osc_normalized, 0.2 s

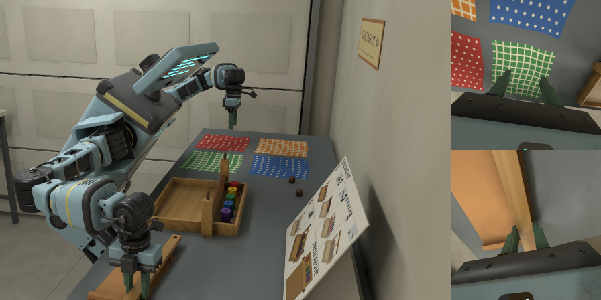R 310 -686 25, 0 0 -100, 99 -12 0, 27. L 422 274 182, -1 0 -100, -9 -100 0, 59. Base. Camera 601 -1490 662, -11 94 -32, 99 13 3

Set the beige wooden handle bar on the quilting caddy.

[-0.001, 0.000, 0.045, 0.000, 0.000, 0.000, 0.72, 0.000, 0.000, 0.000, 0.000, 0.000, 0.000, -0.08, 0.000, 0.000, 0.000]
